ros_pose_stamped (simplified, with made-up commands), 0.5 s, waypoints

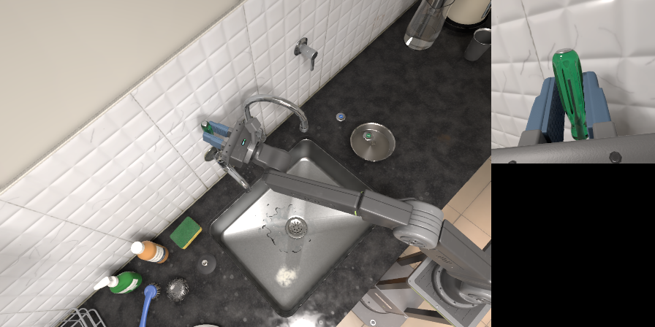R 683 238 1256, 88 40 26, 41 -91 -1, 21. Camera 290 356 1914, 37 -17 -91, -67 -73 -14
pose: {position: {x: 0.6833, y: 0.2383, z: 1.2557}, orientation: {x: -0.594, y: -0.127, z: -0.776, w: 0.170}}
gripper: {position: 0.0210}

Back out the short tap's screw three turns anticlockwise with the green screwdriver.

pose: {position: {x: 0.6809, y: 0.2420, z: 1.2563}, orientation: {x: -0.604, y: 0.023, z: -0.796, w: -0.021}}
gripper: {position: 0.0001}
